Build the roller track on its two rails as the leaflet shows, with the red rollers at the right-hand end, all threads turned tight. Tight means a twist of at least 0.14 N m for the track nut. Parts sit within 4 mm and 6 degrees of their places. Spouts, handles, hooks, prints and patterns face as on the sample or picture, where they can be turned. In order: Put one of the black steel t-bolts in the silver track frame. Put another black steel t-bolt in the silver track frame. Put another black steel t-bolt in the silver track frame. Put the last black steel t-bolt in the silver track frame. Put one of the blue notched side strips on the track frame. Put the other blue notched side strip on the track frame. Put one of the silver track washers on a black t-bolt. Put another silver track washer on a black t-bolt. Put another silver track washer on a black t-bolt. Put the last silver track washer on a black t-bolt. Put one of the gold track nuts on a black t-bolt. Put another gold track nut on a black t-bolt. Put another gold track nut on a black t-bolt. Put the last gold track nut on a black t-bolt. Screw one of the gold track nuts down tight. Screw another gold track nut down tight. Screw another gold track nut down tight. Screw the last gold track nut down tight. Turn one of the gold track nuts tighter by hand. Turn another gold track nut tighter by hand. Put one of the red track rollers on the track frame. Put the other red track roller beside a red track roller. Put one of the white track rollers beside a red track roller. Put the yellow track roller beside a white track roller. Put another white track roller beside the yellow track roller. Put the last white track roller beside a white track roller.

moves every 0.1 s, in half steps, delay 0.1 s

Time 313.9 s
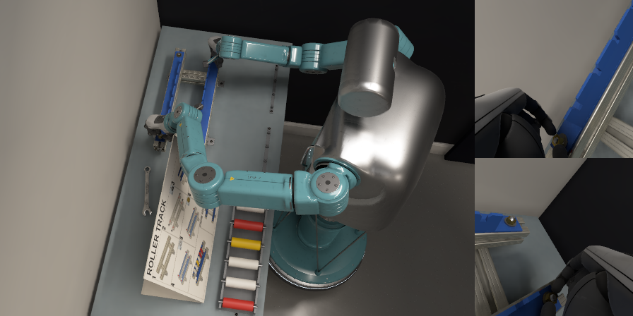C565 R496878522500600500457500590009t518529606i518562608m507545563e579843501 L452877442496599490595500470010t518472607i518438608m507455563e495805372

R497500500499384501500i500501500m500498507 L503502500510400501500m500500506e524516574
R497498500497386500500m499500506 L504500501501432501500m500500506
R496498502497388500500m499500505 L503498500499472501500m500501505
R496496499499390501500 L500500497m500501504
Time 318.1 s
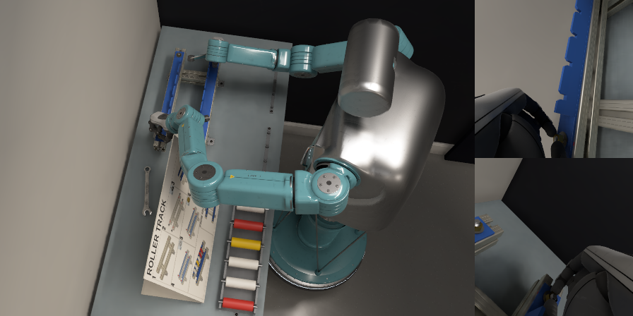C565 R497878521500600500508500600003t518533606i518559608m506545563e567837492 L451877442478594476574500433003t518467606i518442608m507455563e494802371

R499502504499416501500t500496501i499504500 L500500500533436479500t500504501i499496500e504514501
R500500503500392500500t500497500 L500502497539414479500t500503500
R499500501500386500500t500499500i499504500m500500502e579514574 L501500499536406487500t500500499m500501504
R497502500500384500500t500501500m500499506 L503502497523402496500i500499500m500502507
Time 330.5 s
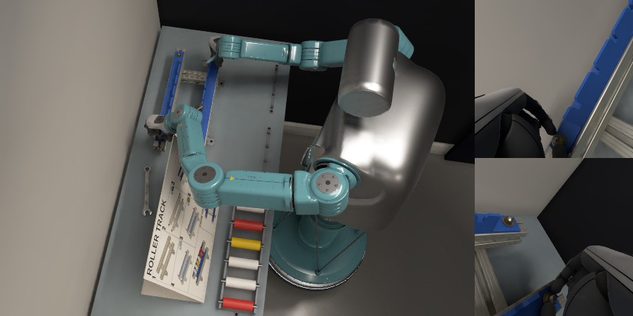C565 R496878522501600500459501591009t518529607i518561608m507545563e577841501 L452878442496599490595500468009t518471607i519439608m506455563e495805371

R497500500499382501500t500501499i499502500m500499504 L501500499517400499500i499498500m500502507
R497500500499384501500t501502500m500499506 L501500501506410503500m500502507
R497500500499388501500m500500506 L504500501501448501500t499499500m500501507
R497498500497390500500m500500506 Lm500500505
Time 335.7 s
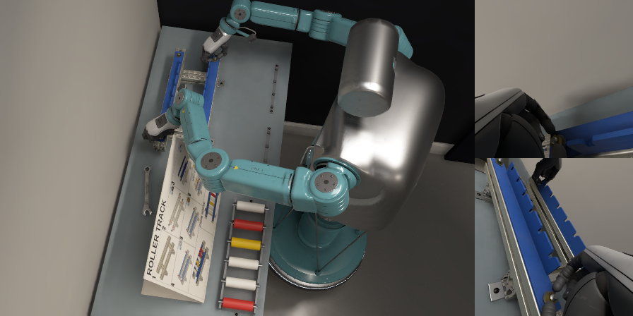C565 R495878522500600500412500453008t518530606i518563608m506543574e585829523 L452878442500600500594500535008t518470607i518436608m506457574e499809384

hold
L500500500
R500502500500494500500t500505500i500495500 L500500500500496500500t500495500i500505500
R499502499500480500500 L500498500500490500500
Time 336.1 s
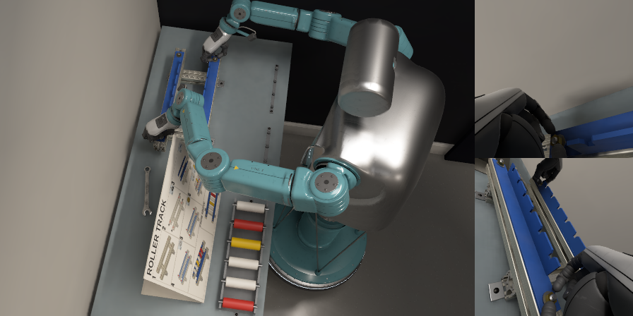C565 R495878522500600500412500452008t518530606i518563608m506543574e585828523 L452878442500600500594500535008t518470607i518437608m506457574e499809384

R497500500500480500500i500495500 Li501505500
R499500501500494500500t499500500i500499500 L500500500500502500500t500501499i500501499
R500500500501526499500t500504497i501495497m500500499 L499500499500526500500t501495496i501506496m500500498
R501502501501566499500t501510493i502489493m500500497 L497500500500558500500t501489493i502511493m500500497
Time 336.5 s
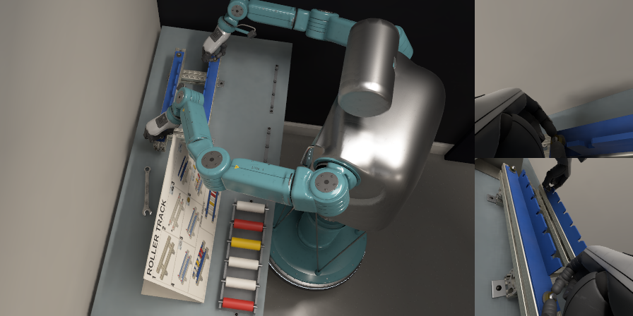C565 R495878522500600500416500446003t518534607i518559608m506543574e582827522 L453878442500600500593500536003t517467606i518441608m506457574e499810385

R501502501500590500500t502514492i503487492 L497500500497578500500t502486492i503513492m500500497
R503500500500598500500t502512494m500500497 L497500500487584502500i502511494m500500497e481478447
R503500500499600501500i503488494m500500497 L499500501477586504500t501486493i502512494m500500497
R503502500499608501500i502488494m500500497 L497498503468586511500t501487493m500500497
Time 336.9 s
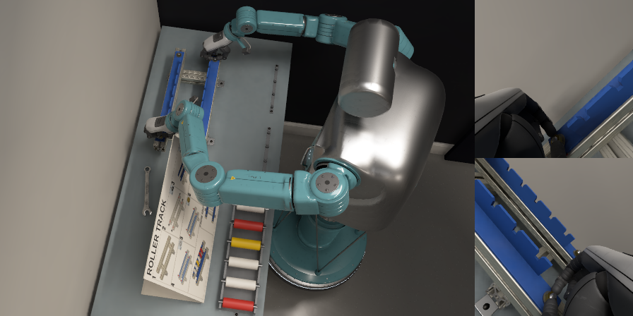C565 R495878522501600500400501507001t518535606i519558607m506543570e591833523 L452878442498600494598501481001t518466606i518442607m506457570e496807373

R503502500500616500500t501511495i500489494m500500497 L497500503460588520500t500488494i502511495m500500497
R501502499501620499500t500510495m500500497 L499500501468564520500i502510495m500500497e496478502
R501502501501622499500t501509495i502491495m500500497 L499500499486528509500t500489494i502509495m500500497
R501502499500622500500t502509496i502492496m500500497 Lt500491495i502508495m500500497
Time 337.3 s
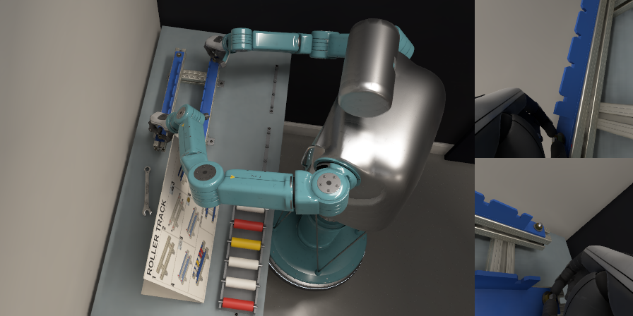C565 R496878522500600499438501579001t517534606i518557608m506544566e586840512 L452877442479595476576500435001t518466606i518443608m506457566e494803371

R501502499501620499500t502508496 L496500499500500500500i501507496
R501502499501586499500i501493496m500501498 Lt500492496m500499498
R499502499501540499500t502507496i500494496
Rm500501499 Li501506497m500499499
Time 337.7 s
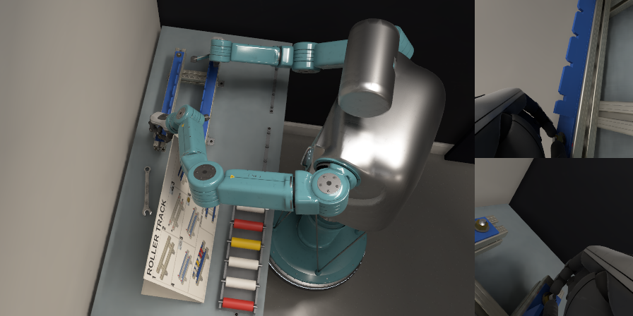C565 R496878521499600500504500600002t516534607i519558608m506544563e570837497 L451877442479595476575500434002t518466606i518443607m506456564e494802371

Lm500499499
Rt503506497i501494497 Lt500493496i501505497
R499502501499502499500t501503499i500497499 L500502500499502501500t500497499i501503499
R499502501499506499500t500499500i500501500 L500502500497506503500t500501500i500499500m500501501
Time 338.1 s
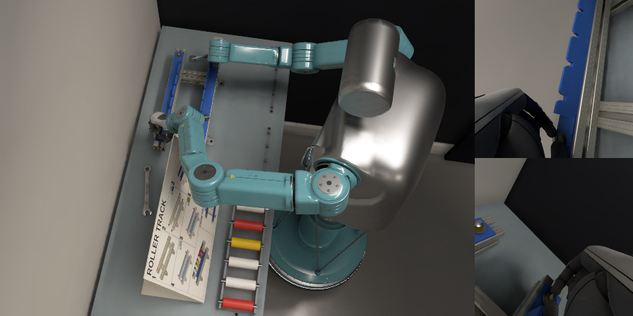C565 R496878521499600500506500600003t516534606i518558608m506545563e569837496 L451877442479595476575500434002t518466606i518443608m506455562e494802371

R499502501499502499500 L500502500499502501500
R500502500500492497500t501498500i500502500 L499502499504492496500t500502500i499498500
R500504503499458499500t501497500i500503500 L500502500518466487500t500503501i499497500
R499502504499418499500t500496500i499504500 L499500499533436479500t500504502i499496500
